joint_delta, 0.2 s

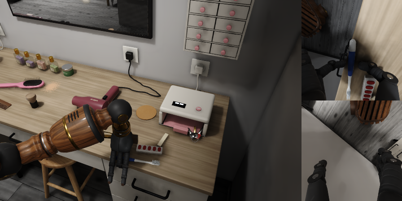R joints -13 0 126 0 -114 -90, 348 -237 786, 0 0 -100, 0 100 0, 126, tips 0 -75 145, 23 74 147, 0 74 147, -23 74 147. L joints 10 31 93 34 -104 -122, 486 416 782, -3 -4 -100, 55 83 -5, 28, tips 0 24 129, 23 -103 129, 0 -22 131, -23 -103 129. Torso joints 755. Camera 380 -65 1492, 30 69 -66, 91 -41 0

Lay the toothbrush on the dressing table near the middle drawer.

L500500500500500500489t500494500i500501501m500505500r500501501
